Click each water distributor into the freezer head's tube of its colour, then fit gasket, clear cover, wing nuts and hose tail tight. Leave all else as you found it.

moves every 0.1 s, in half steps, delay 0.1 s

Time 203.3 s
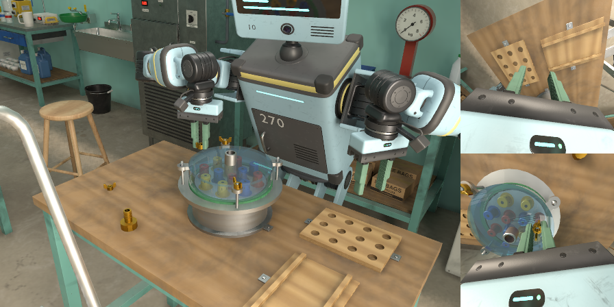C525 R479613501499600499403499524016e435574562 L571608438500600500406500465046e640579463

R598500509500460500500
R597500511498460499500
R597500511500462500500
R596502510501462498500
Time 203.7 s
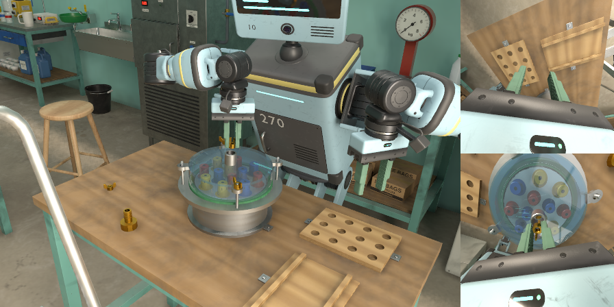C525 R500613503499600499400499494016e444573553 L571608438500600500406500465046e640579463

R596500508501462498500
R594500509500462500500e560492458
R577504508500462500500e550494468
R557508506500460500500e539500477
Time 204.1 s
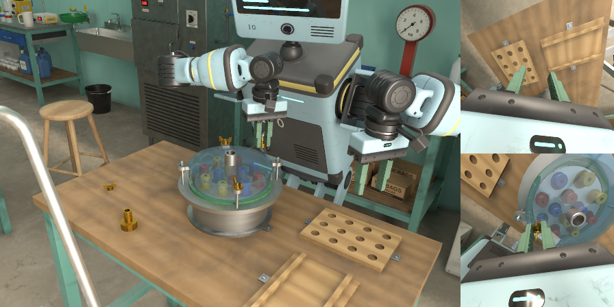C525 R521613506499600500406499466016e456573544 L571608438500600500406500465046e640579463

R535516503501460498500
R518518502501464498500
R506514500500478500500
hold
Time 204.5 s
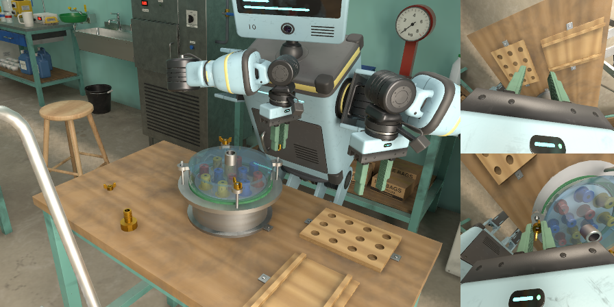C525 R529616506500600500419500441016e462574540 L571608438500600500406500465046e640579463

R500500500
hold
hold
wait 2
R501514498
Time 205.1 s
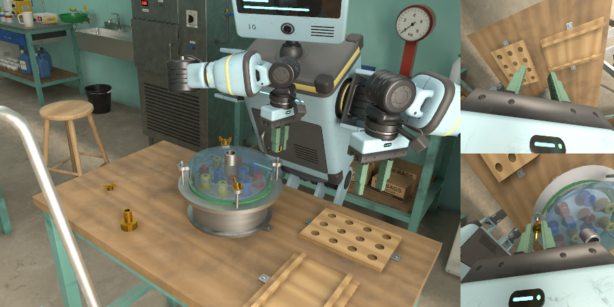C525 R530617506500600500421500438016e462575540 L571608438500600500406500465046e640579463

R501526498
R501526498501500498500
R501520498
R500518500
